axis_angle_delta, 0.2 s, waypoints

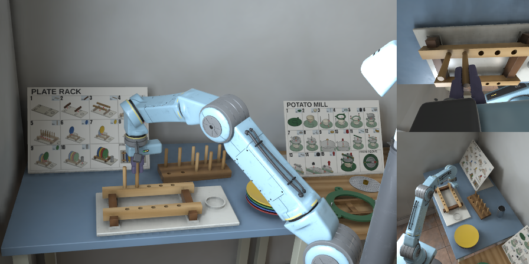R 689 5 969, 0 1 -100, -51 -86 0, 10. Camera -153 886 1638, 52 -75 -40, -80 -59 6

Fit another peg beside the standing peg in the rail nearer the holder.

position: 0.0 0.0 -0.6; gripper: 0.0
